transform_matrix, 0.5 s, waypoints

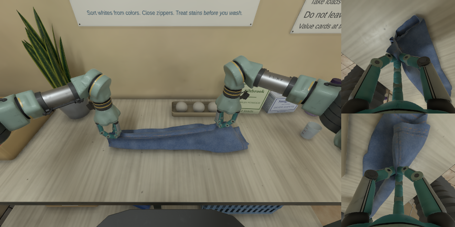R 558 -214 983, -4 0 -100, -100 2 4, 0, tips 0 -13 146, 6 -1 147, -2 4 146. L 526 236 954, -4 0 -100, 100 0 -4, 0, tips 0 11 146, 6 -5 146, -4 -4 147. Base. Head 0 42. Camera 111 1 1450, 74 0 -67, 0 -100 0
right matrix: -0.015 -0.999 -0.038 0.558 -1.000 0.015 0.000 -0.214 0.000 0.038 -0.999 0.983; gripper: 0.000; thumb: 0.000 -0.013 0.146; index: 0.006 -0.001 0.147; middle: -0.002 0.004 0.146
left matrix: -0.001 0.999 -0.040 0.526 1.000 0.001 -0.001 0.236 -0.001 -0.040 -0.999 0.954; gripper: 0.000; thumb: 0.000 0.011 0.146; index: 0.006 -0.005 0.146; middle: -0.004 -0.004 0.147
base: 0.000 0.000 0.000
head: 0.001 0.732

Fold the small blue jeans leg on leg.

right matrix: -0.025 -0.999 -0.040 0.599 -1.000 0.025 -0.002 -0.211 0.003 0.040 -0.999 0.959; gripper: 0.043; thumb: 0.000 0.015 0.126; index: -0.032 -0.018 0.111; middle: 0.031 -0.018 0.111
left matrix: -0.036 0.996 -0.087 0.557 0.999 0.037 0.004 0.241 0.007 -0.087 -0.996 0.937; gripper: 0.042; thumb: 0.000 -0.018 0.126; index: -0.027 0.016 0.113; middle: 0.031 0.018 0.111
